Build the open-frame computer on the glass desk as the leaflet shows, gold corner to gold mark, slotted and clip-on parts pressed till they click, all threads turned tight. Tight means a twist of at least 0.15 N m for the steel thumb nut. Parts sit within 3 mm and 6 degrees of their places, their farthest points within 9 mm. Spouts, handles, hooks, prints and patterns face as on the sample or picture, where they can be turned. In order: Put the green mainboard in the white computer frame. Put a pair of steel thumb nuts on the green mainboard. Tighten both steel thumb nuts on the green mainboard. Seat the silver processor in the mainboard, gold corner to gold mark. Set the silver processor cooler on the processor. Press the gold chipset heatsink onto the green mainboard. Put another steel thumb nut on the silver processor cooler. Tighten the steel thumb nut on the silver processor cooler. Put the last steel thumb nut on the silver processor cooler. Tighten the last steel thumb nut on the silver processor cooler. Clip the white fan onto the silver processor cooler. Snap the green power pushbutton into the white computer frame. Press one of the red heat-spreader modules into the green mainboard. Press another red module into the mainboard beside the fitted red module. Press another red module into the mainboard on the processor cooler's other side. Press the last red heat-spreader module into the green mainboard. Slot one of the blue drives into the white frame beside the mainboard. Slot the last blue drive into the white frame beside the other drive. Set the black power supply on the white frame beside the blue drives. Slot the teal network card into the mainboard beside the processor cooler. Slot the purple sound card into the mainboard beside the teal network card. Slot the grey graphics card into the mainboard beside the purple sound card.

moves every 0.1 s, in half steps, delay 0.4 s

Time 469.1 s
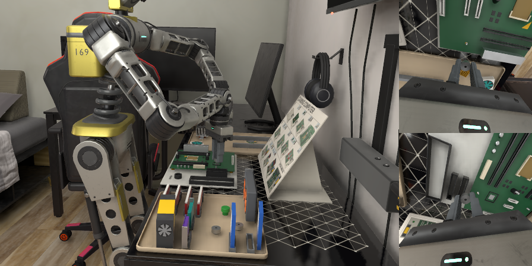C515 R521602554500600500452500588021e481555492 L524603612500600500400500508021e500513673

hold
hold
R500504500498488500500 L500506500
R500510500498476500500 L500512502
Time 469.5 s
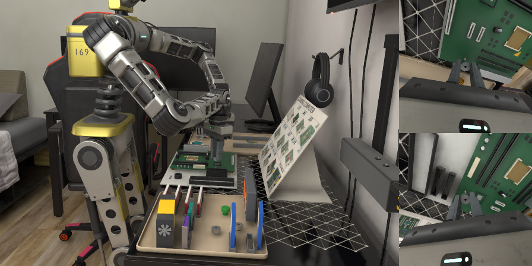C515 R520604560500600500445499583021e484554498 L524604604500600500400500496021e505516666

R500514500500464500500 L500518502502500500500
R500518498500458500500e513486491 L500520502
R500516498500468500500e515482491 L500518502
R500514500500484500500e510486495 L500514502
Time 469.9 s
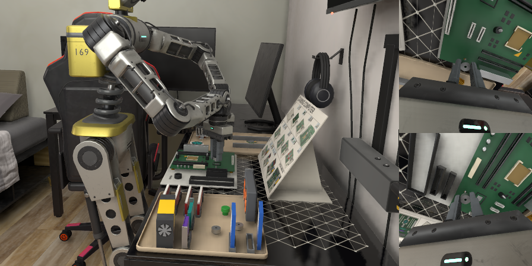C515 R520605561500600500440500580021e485554498 L524605604500600500400500496021e505517666

R500512500 L500510500
R500512500 L500508500
R500508500 L500508500
R500506500 L500506500
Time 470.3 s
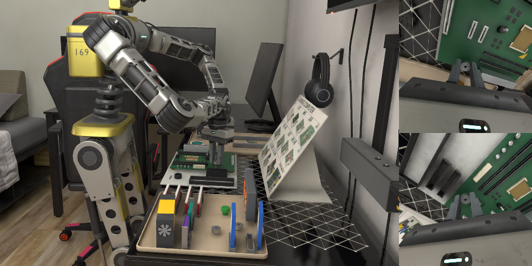C515 R520608560500600500422500563021e487551497 L524609605500600501400500496021e505519664

L500504500500500500500
hold
hold
L500504500500546500500e506490494
